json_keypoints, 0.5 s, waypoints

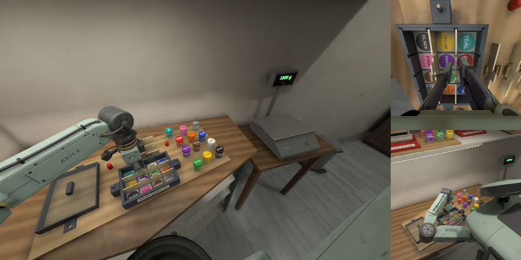R 610 31 889, 0 1 -100, 100 4 0, 16. Base. Camera 232 -38 1353, 69 -34 -64, -44 -90 0
{"arm": {"points": [610.2, 30.9, 1008.5, 592.1, 30.8, 888.5, 628.0, 32.2, 888.5]}, "base": [0.0, 0.0, 0.000]}

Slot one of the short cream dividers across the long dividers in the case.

{"arm": {"points": [620.9, 27.8, 1041.2, 602.8, 27.8, 921.2, 638.7, 29.2, 921.1]}}
